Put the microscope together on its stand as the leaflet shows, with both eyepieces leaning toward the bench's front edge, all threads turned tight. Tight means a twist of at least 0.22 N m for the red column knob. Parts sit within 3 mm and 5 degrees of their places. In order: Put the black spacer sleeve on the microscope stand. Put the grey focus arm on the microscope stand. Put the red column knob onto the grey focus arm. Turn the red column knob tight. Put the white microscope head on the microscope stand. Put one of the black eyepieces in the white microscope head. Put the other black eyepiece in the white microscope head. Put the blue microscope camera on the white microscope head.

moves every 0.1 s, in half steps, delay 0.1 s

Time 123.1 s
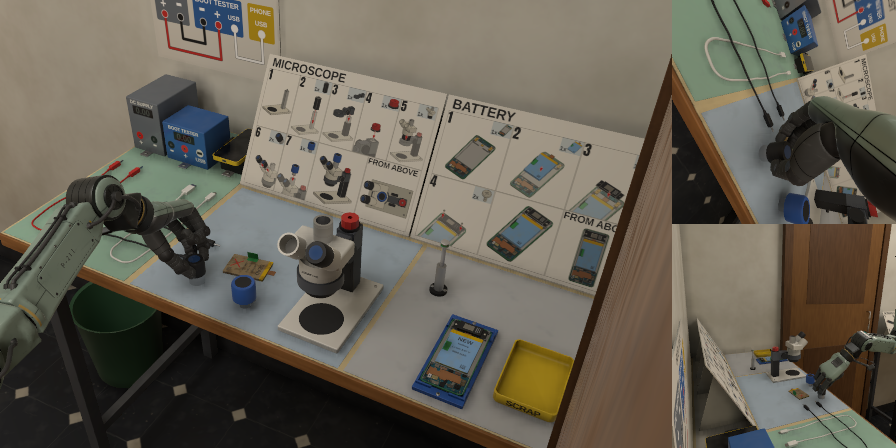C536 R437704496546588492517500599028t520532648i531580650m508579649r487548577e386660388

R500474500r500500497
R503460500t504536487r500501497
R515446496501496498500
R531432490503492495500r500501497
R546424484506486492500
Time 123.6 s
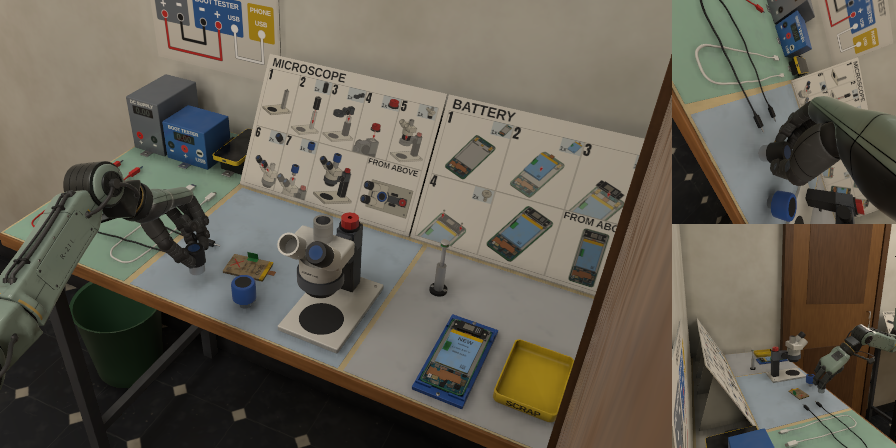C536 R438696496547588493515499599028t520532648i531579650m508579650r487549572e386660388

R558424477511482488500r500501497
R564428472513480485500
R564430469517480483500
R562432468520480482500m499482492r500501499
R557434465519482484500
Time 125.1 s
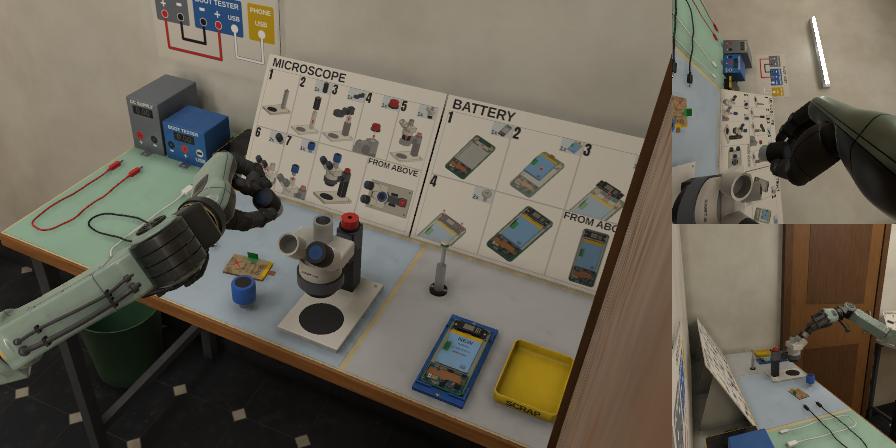C536 R474649464565550558460458581028t520532648i531579650m508579650r486551568e374660391

R511526439512494494500
R511532461505498496500
R510532485
R510530503499498502500
R505520506
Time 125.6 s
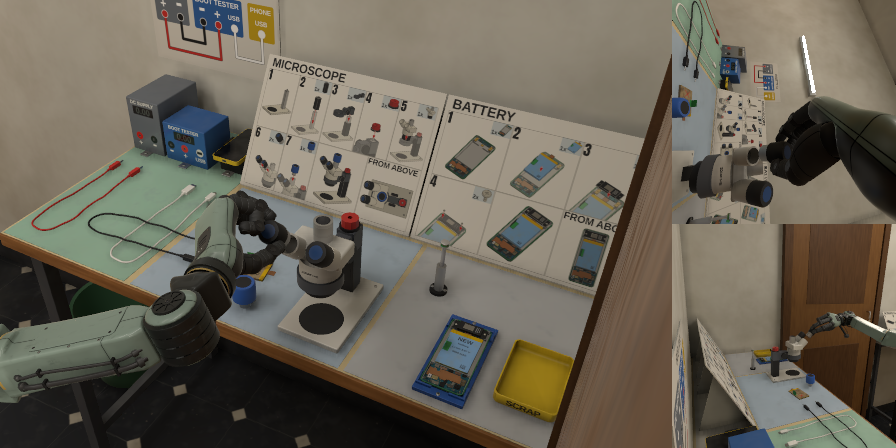C536 R478654451565539566452453575028t520532648i531579650m508579650r486551568e374660394

R500510503
R499502502
hold
hold
R500500503500502497500
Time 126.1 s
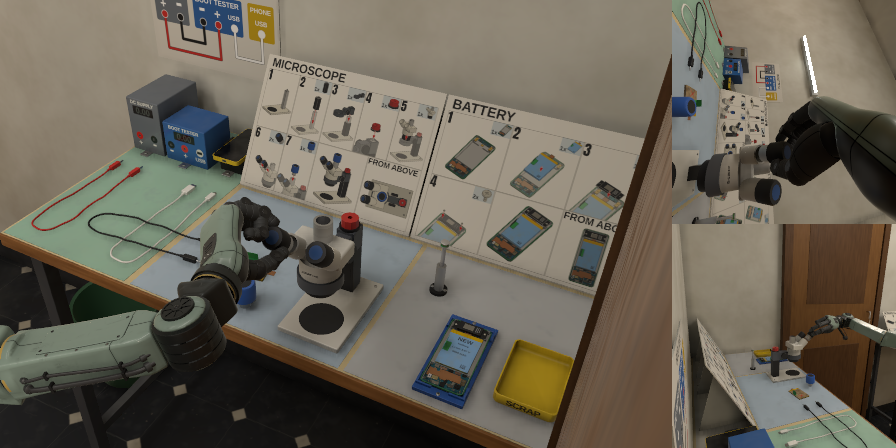C536 R478657451564539566452453574028t520532648i531579650m508579650r486551568e375660394

R502502504501504496500
R502504504498496489500t502536487
R502506504494486484500
R505510506491480481500
R510512507490478480500
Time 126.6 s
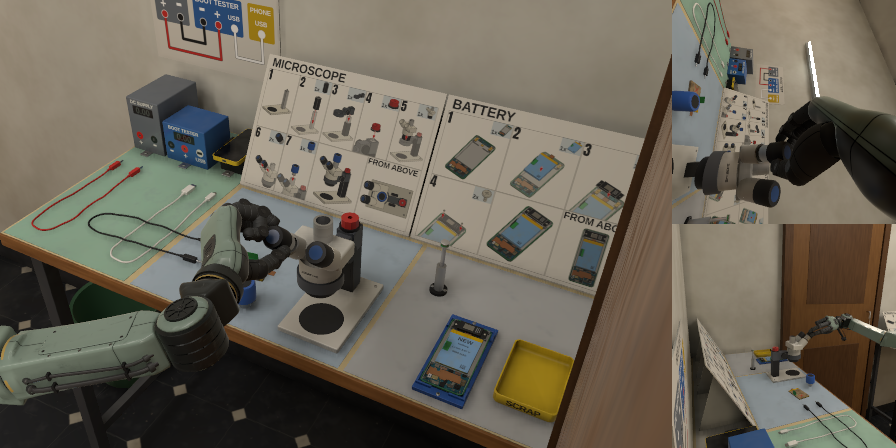C536 R479658453565535567446459573028t519532648i531579650m508579650r486551568e377660394

R507508505492484487500
hold
hold
hold
hold
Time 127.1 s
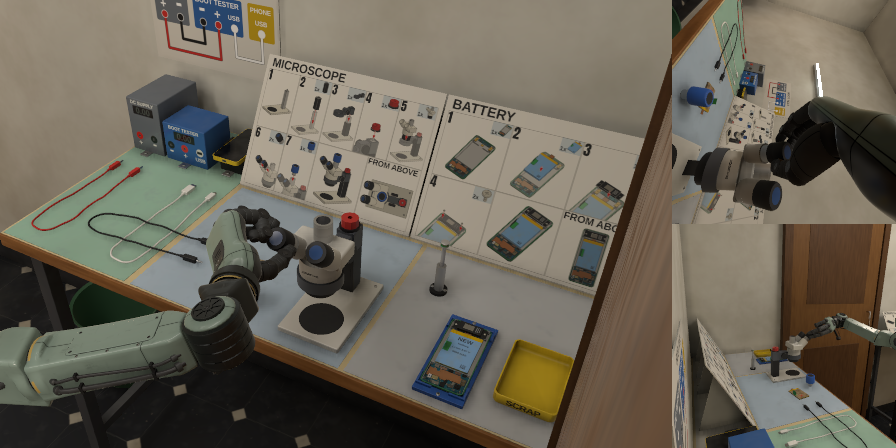C536 R480659454560533573434469569028t519532648i531579650m508579650r486551568e383660393

R502500501
R502502504
R504508508
R505514511
R505514511
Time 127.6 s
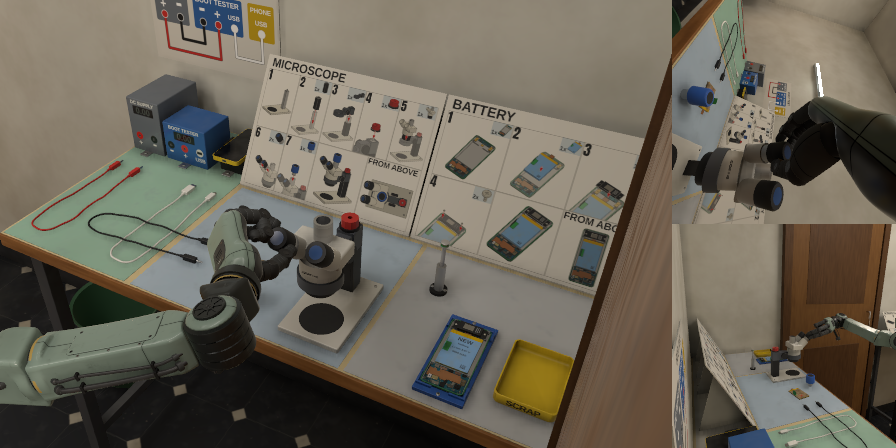C536 R480660455560533573434469569028t519532648i531579650m508579650r486551568e384660393

R504510508502500501500
R502504504
hold
hold
Rt502524493i498487496m500488495
R500498500t500506499i500497499m500497499
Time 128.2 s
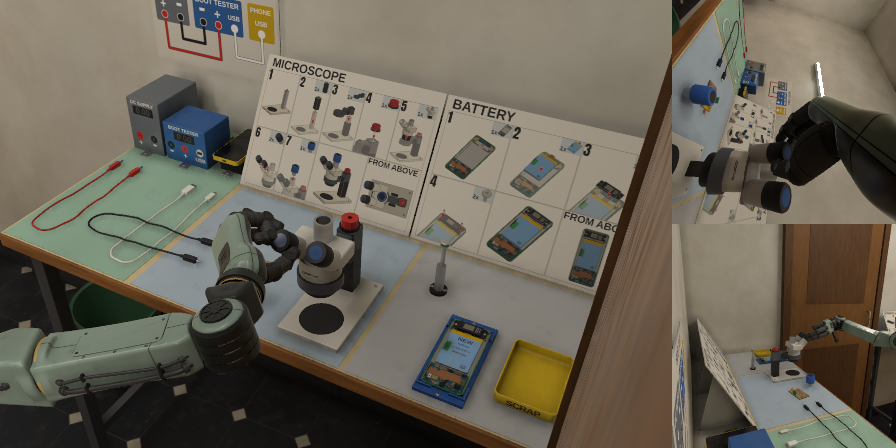C536 R481662456560533573435468569028t519532648i531579650m508579650r486551568e384660393

Rt500499500i500501500m500501500
hold
Ri500501500m500501500
R500498497t500500499i500501500
R494488488t500497500i500504500m500503500
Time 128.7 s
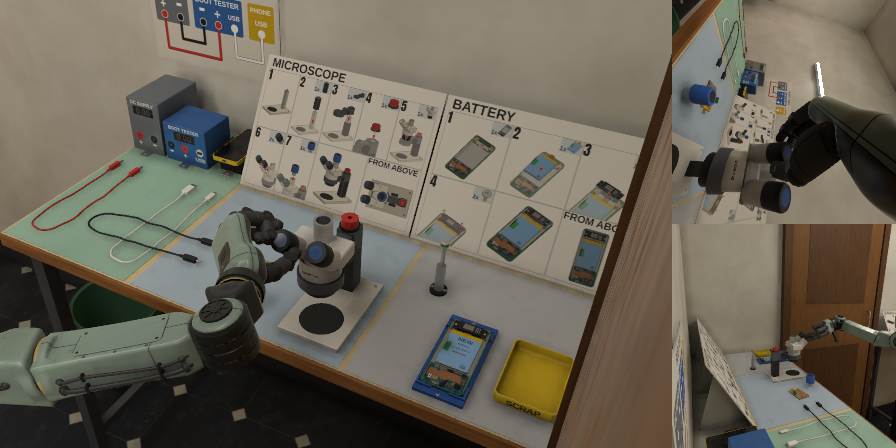C536 R481662456560533573435468569033t519529649i531581650m508581650r486551568e384660393

R488478479t500493500i499508500m500508500r500498504
R483474476t500491500i499510500m500510500r500497507
R481476474497500500500i500507500r500498509
R478494482495502504500t500497500r500499507
R475516494491502506500r500500505
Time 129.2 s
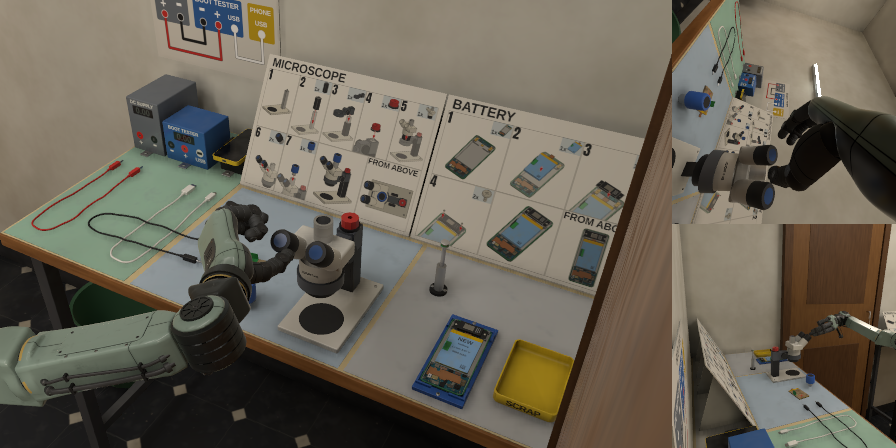C536 R477657450560534572435469569052t519520648i530591650m508591650r487548576e382660394

R470534508484502508500
R468544517476504513500
R471544526471504516500r500500501
R476540537471504516500
R480538545471504516500
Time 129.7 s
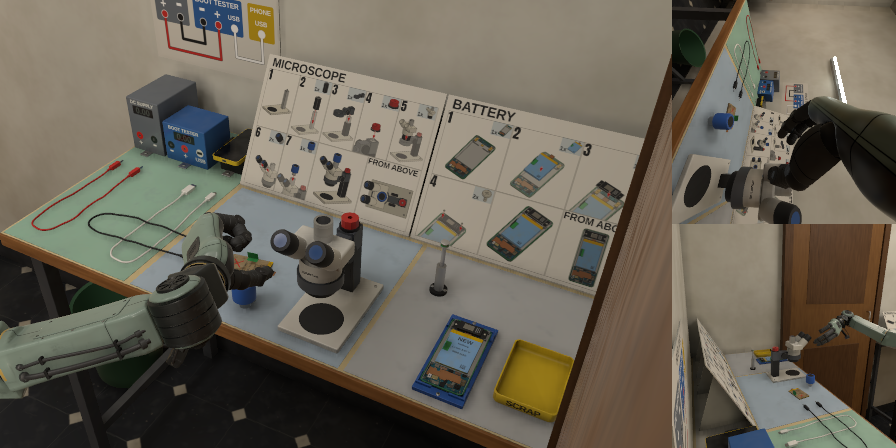C536 R469668454557555561441476577052t519520648i531592650m508591650r487548579e374660393

R484534550470504518500
R487532552470504518500
R488530555471504516500
R486528557471504516500
R485530556473504517500
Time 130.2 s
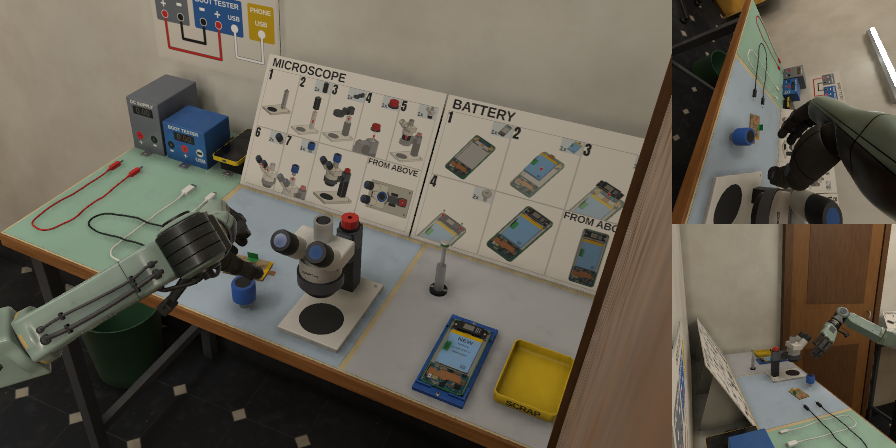C536 R465679468549578539447491585052t519520648i531592650m508591650r487548580e380660390

R484536553477502515500
R486538547483502510500
R491536530491500506500
R494530515498500503500
R498516506
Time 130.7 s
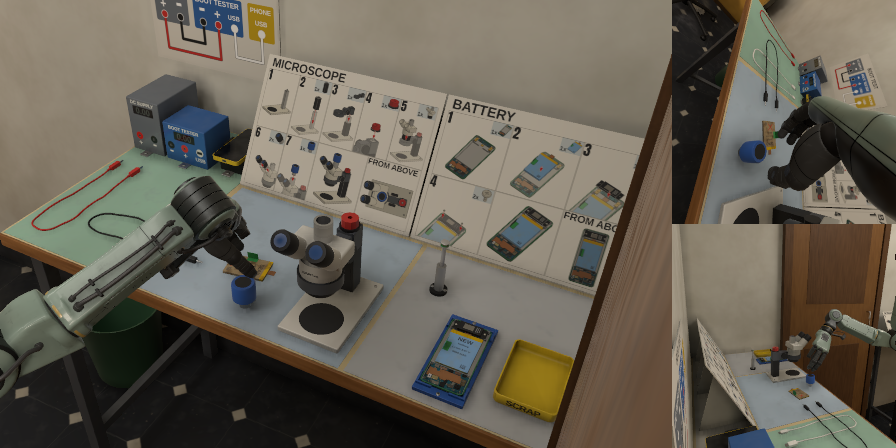C536 R461689479541588523450501587052t519520648i531592650m508591650r487548580e389660394

hold
hold
R501524498t500499500i500501500m500502500
R498546499500498503500t500496500i500504500m500504500
R498552499
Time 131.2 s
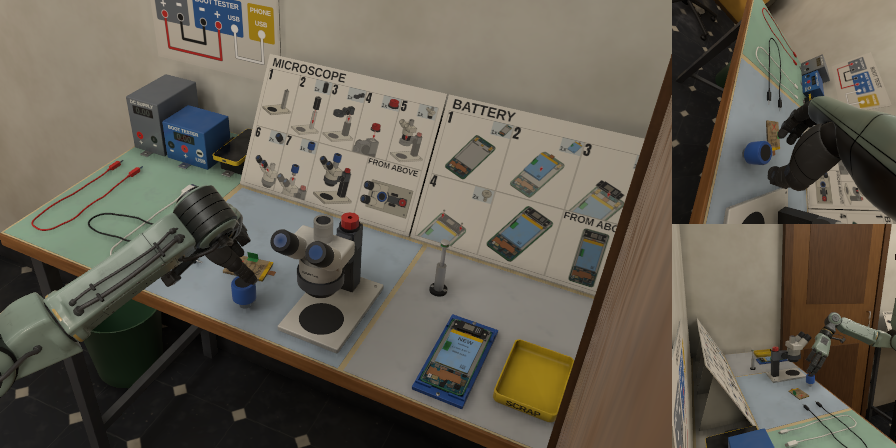C536 R461694479541588524450500586053t519520648i531592650m508592650r487548580e388660394

R500550500
R500540500
R500526500
R498514499
hold
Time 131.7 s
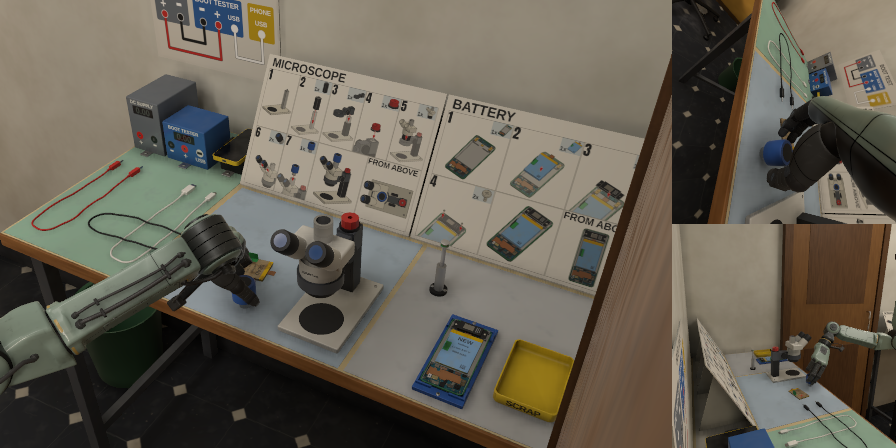C536 R461705479540588524449499586059t519517648i531595650m508595650r487548580e387660393

hold
hold
Rt500505500i500496500m500496500
Rt500508500i500493500m500493500
Rt500511500i500490500m500490500
Rt500511500i500489500m500489500
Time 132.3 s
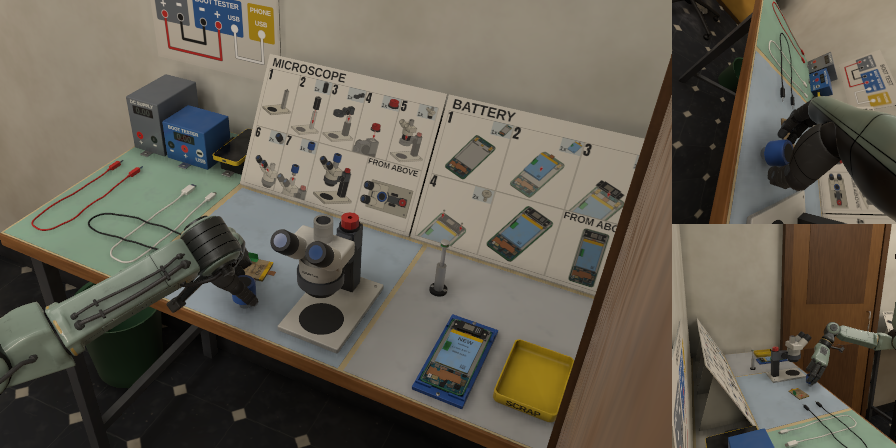C536 R461705479540588524449499586049t519522648i531591650m508590650r487548580e387660393

Rt500510500i500493500m500494500
Rt500497500i500494500m500499500
Rt501511497i499494498m500494497r500500499
Rt503526493i498487497m500487495r500500496
Rt504539487i498483495m500482493
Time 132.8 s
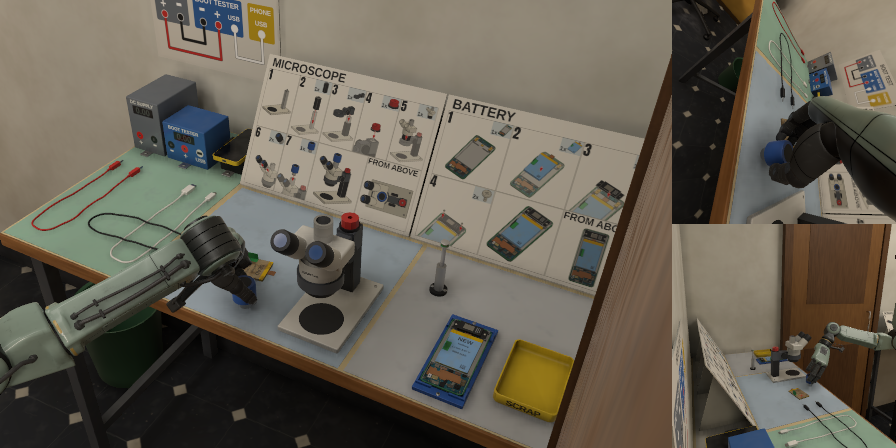C536 R461705479540588524449499586038t519526648i531583650m508583650r487548579e387660393

Rt504537488i498483495r500500496
R500494500t504537488i498481495m499481494r500500497
R500486500r500500497
R502472501r500501497
R503456502t504537487r500501497
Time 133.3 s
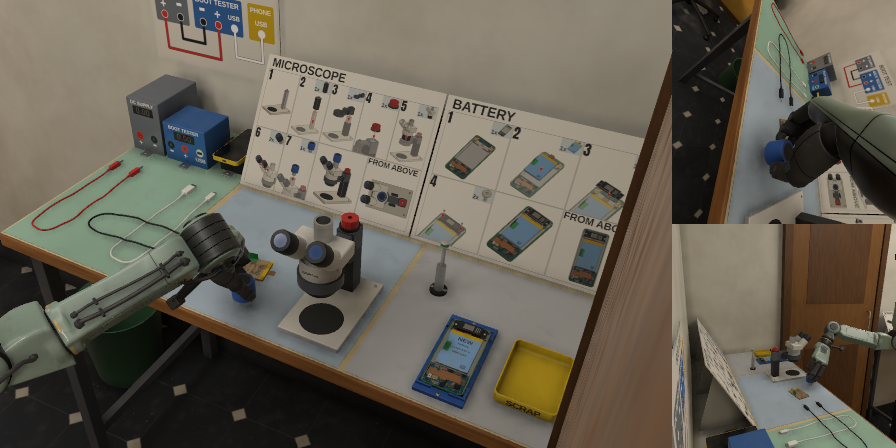C536 R461703479540588524449499586035t519528648i532582650m508583650r487549573e387660393

R509438501500504500500t504536488m500482493r500501497
R518416503500510500500
R527404504500512500500t504534489i497483495m499483494r500501497
R533400506499514502500
R538400505500516503500t503533490m499484494r500501498
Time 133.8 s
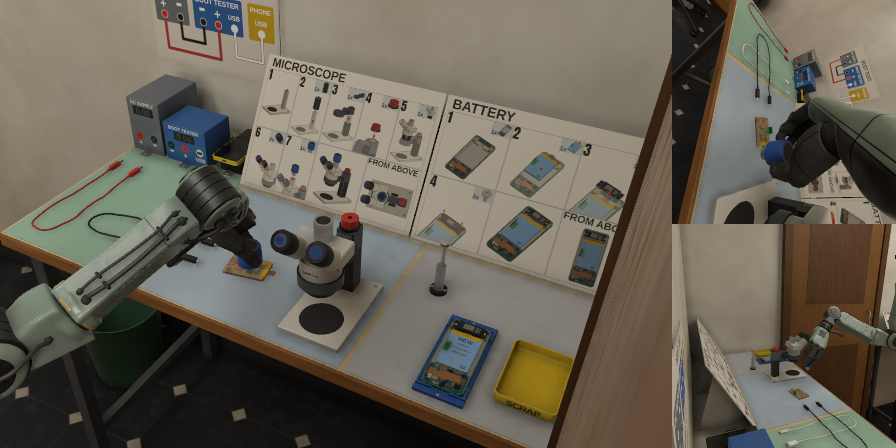C536 R466681480542588521456499590035t519528648i531582650m508583650r486550569e392660396

R540400502502516501500r500501499
R545404495500516500500
R553408488499516502500
R563418481499516502500
R573430474500516500500
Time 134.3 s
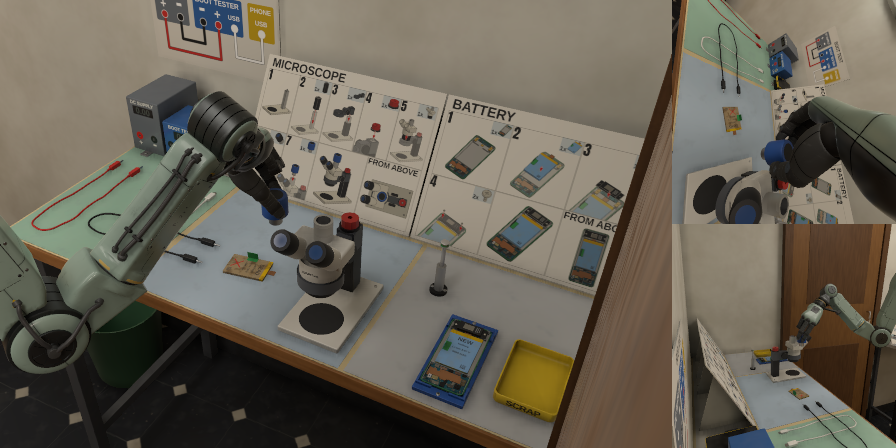C536 R478655478543589515470498595035t519528648i531582650m508582650r486551567e408657406

R574448469500512500500
R567468469500508500500
R551488477
R529508487500502500500
R512514494
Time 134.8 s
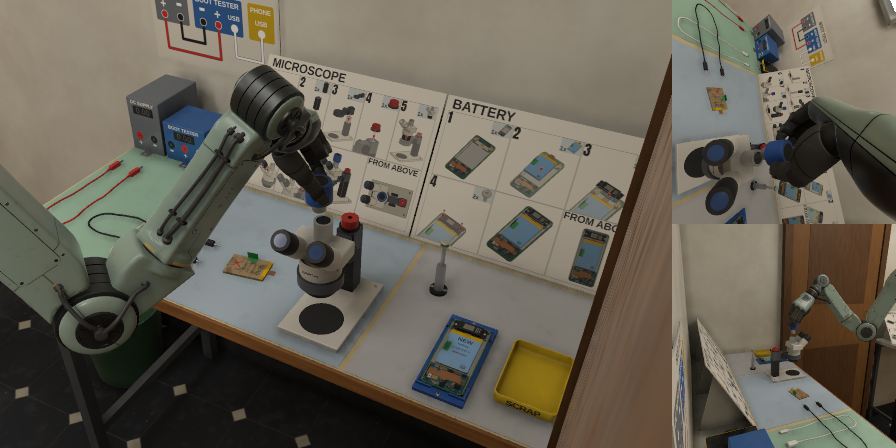C536 R496645470544589512478498597035t519528648i531582650m508582650r486551567e424652410

hold
hold
R500500500
hold
R500502500
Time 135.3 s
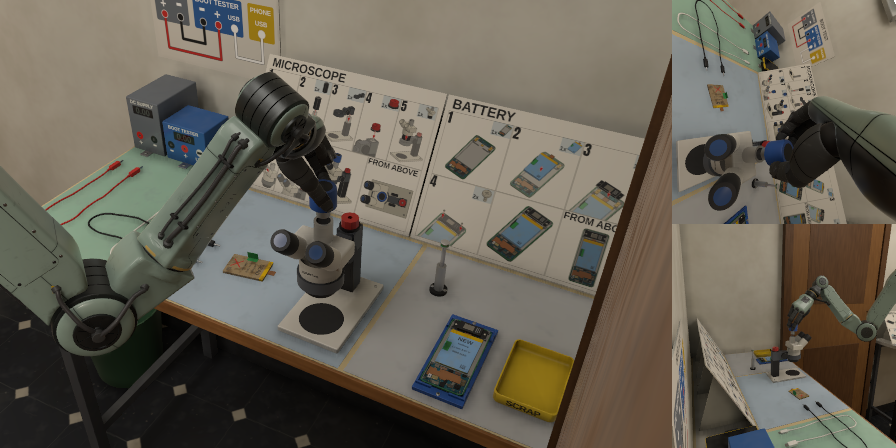C536 R497647470544589512478498598035t519528648i531582650m508582650r486551567e424652409

R499504502497500500500
R499506502497508500500
R500508503498520499500
R500512503500528500500
R498514503500532500500
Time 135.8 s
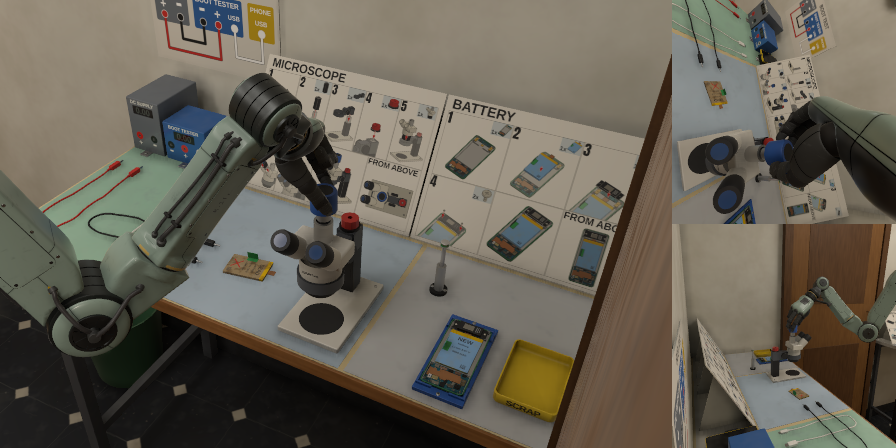C536 R497649470544589506488499599035t519528648i531582650m508582650r486551567e422653409

R498510503501524498500
R499504502501510498500
R501500498500502500500
R501500498
hold
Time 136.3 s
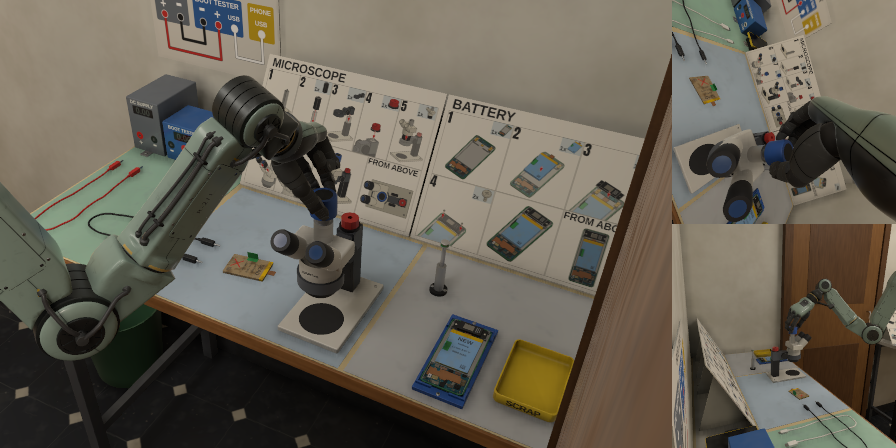C536 R497651470545589500503499600035t519528648i531582650m508582650r486551567e418655409

hold
R500508500
R500518500
R500518500
R500512500
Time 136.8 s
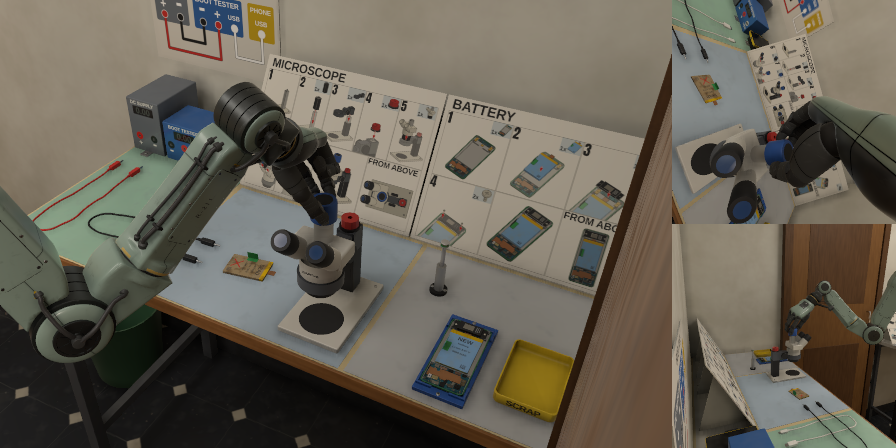C536 R497654470545589500502499600035t519528648i531582650m508582650r486551567e416655409

R500506500
Rt502533489
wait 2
Rt501517496i499492498m500492497
R500500500t501500500i500500501m500499500
Rt500499500i500501500m500501500
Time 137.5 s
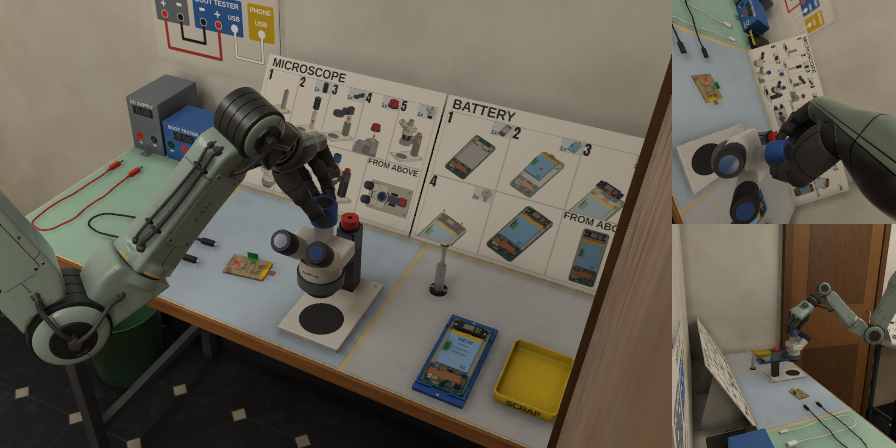C536 R497655470545589500502499600036t519528648i531583650m508583650r486551567e416655408

hold
Rt500500499i500501500m500501500
R500496500t500499500i500501500m500501500
R500482500t500496500i500505500m500505500r500500501
R500464500t500493500i500508499m500509499r500498506
R496456499t500492500i500510499m500510499r500499506
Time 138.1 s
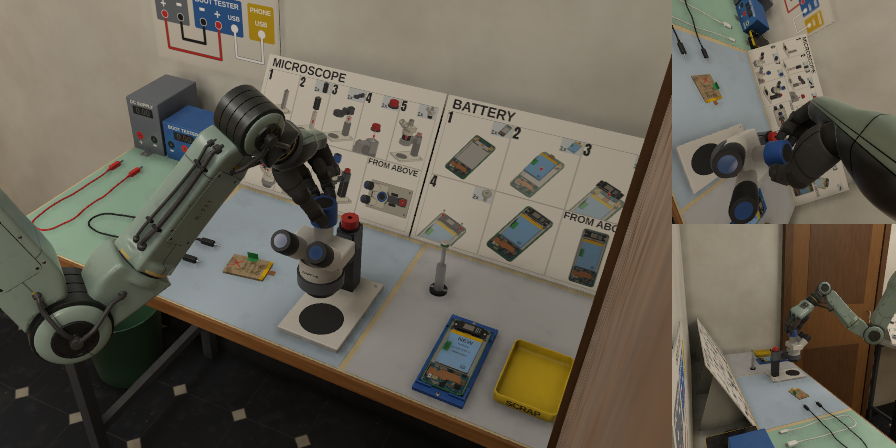C536 R497653470545589500502499600042t519524648i531586651m508586650r486551568e416655409

R487458498t500491501i500510500m500510500r500499506
R456464496t500490500i500510500m501510500r500499506
R426468494t501489500i500511500m501510500r500499506
R414470493t501489500i500511500m500511500r500499504
R421474493t500490500i500510500m500510500
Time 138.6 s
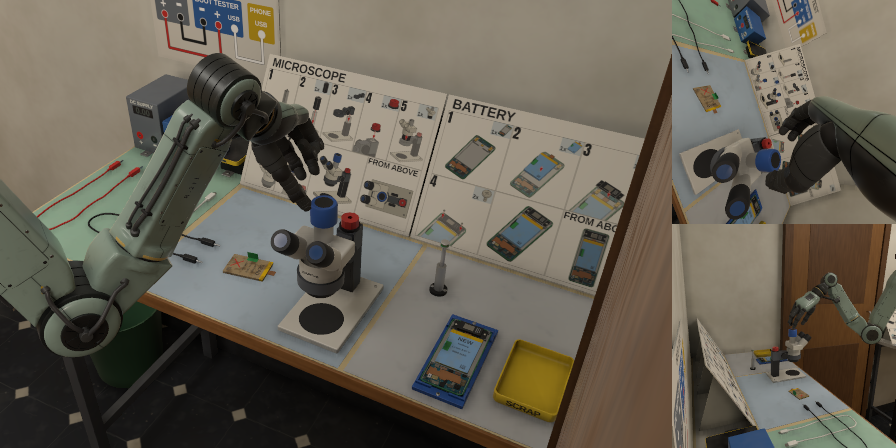C536 R488642469545589500502499600072t519511649i531601650m508602650r487549578e417655410

R442480495t500493500
R462488498r500500501
R481494499
hold
hold
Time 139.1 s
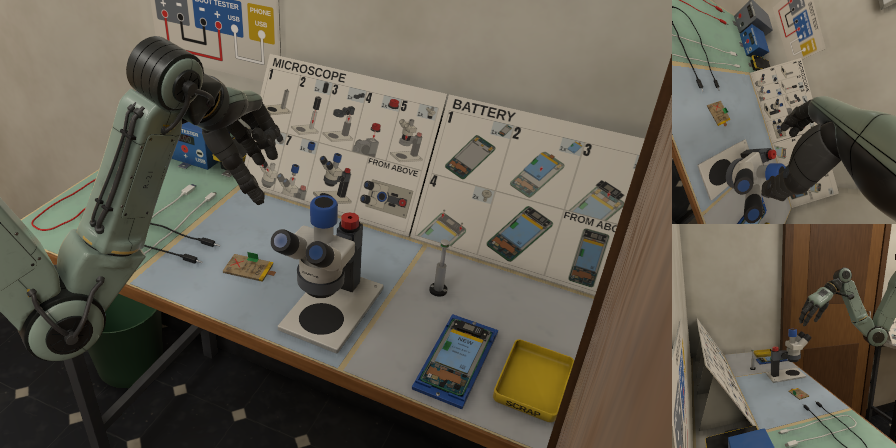C536 R473638468545589500502499600092t519500649i531611650m508612650r487549580e412656410

R501500498500500500500
hold
hold
hold
hold
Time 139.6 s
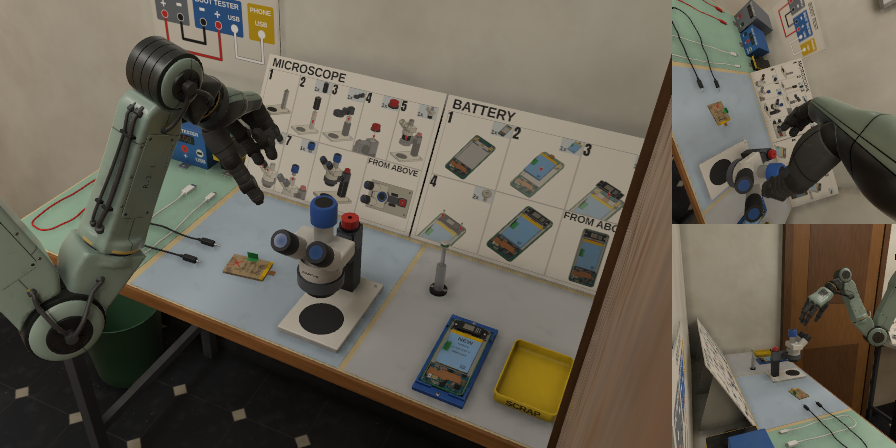C536 R473637468545589500502499600092t519500649i531611650m508612650r487549580e412656410

hold
hold
hold
hold
hold
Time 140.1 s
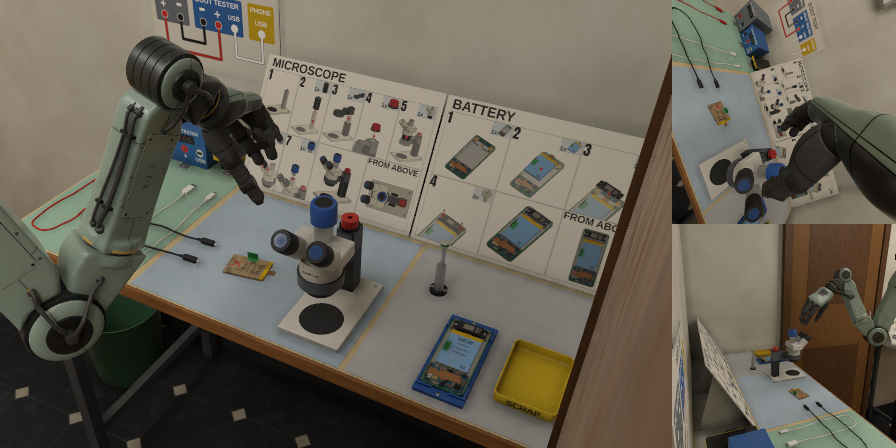C536 R473638468545589500502499600092t519500649i531611650m508612650r487549580e412656410

done
